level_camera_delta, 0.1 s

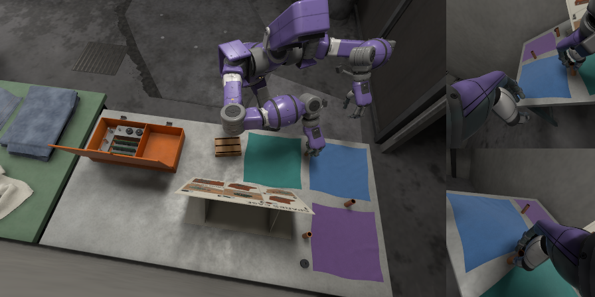R 382 891 462, 0 100 0, 39 0 -92, 12, tips 16 33 124, 23 59 125, 6 60 126, -10 42 56. L 538 803 599, 0 100 0, -32 0 95, 33, tips 15 -23 124, 24 -70 125, 6 -71 125, -10 -40 66. Base. Camera 955, 1 89 46, 100 -1 0

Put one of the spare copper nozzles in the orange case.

R498472501500500500488t500512497i499496499m499492496r500500500 L500500500t500500500r500500500 B500500500
